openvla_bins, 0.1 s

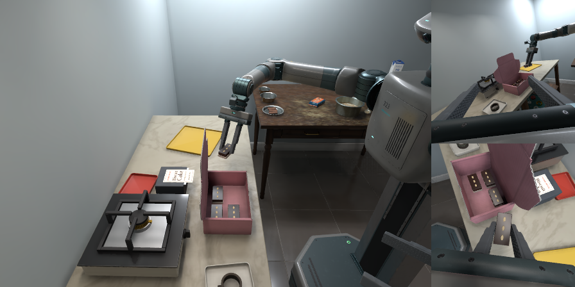R 47 23 1061, -24 96 16, -85 -29 45, 38. L 316 221 491, -71 -32 63, 70 -29 65, 128. Base. Camera 740, -1 -83 -55

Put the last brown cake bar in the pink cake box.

131 137 117 128 116 120 73 128 128 128 128 128 128 255 128 128 128
